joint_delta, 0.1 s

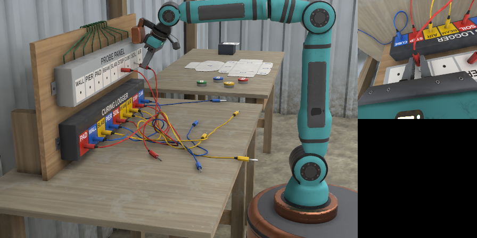R joints 6 -4 98 -5 59 11, 714 -84 244, 45 -12 -88, 26 97 0, 15. Camera 594 1914 637, -1 -95 -30, -100 1 -1

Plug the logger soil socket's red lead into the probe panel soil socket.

R498488516489458508492
